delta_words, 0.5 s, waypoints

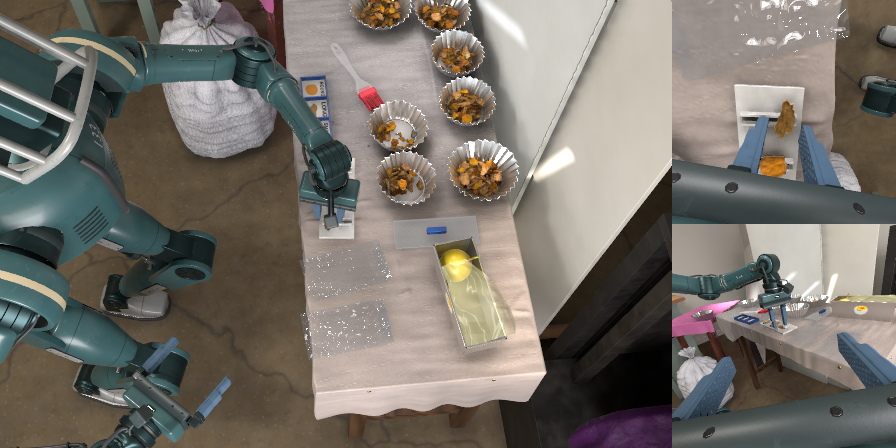R -220 1321 378, 60 7 80, 80 -7 -60, 110. L 3 1441 726, -1 100 -1, -98 -1 20, 34. Base. Camera 1471, 1 90 44, 100 -1 0

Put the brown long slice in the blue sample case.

R right 0 L right 1 down 4 B500500500
